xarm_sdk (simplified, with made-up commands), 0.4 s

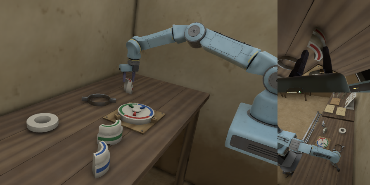R 756 -51 830, 0 1 -100, -59 -81 -1, 42. Base. Camera 143 1014 1238, 43 -82 -37, -86 -50 10
arm.set_servo_cartesian([755.9, -51.3, 830.3, -179.6, 0.6, -36.3])
arm.set_gripper_position(496)
base.move(0.0, 0.0, 0.0)

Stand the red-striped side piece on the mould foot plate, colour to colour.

arm.set_servo_cartesian([755.8, -51.3, 816.6, -179.6, 0.5, -36.4])
